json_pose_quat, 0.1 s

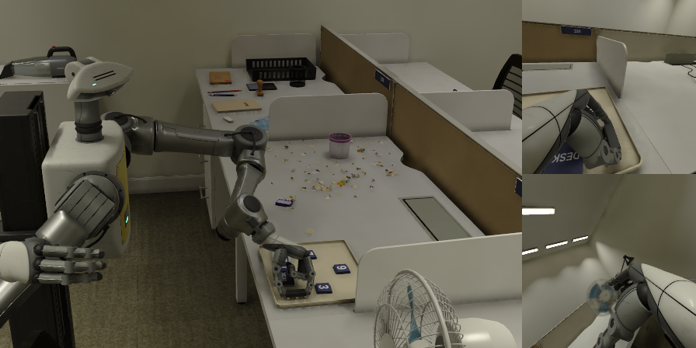R 110 -596 355, 95 26 -18, 31 -90 31, 104, tips 9 -10 133, 25 112 135, 7 113 135, -11 113 131. L 538 -228 25, 2 -60 -80, -100 -4 0, 29, tips 13 -18 134, 16 -78 135, 7 -47 71, -11 -45 63. Base. Camera 266 -1634 920, 12 92 -38, 99 -13 1
{"right": {"position": [0.110, -0.596, 0.355], "rotation": [0.018, 0.735, 0.225, 0.639], "gripper": 0.104, "thumb": [0.009, -0.010, 0.133], "index": [0.025, 0.112, 0.135], "middle": [0.007, 0.113, 0.135], "ring": [-0.011, 0.113, 0.131]}, "left": {"position": [0.538, -0.228, 0.025], "rotation": [0.222, 0.682, -0.658, 0.228], "gripper": 0.029, "thumb": [0.013, -0.018, 0.134], "index": [0.016, -0.078, 0.135], "middle": [0.007, -0.047, 0.071], "ring": [-0.011, -0.045, 0.063]}, "base": [0.000, 0.000, 0.000]}

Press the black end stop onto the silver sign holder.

{"left": {"position": [0.539, -0.227, 0.031], "gripper": 0.014, "thumb": [0.014, -0.038, 0.131], "index": [0.019, -0.058, 0.131], "middle": [0.007, -0.047, 0.068], "ring": [-0.011, -0.046, 0.060]}}
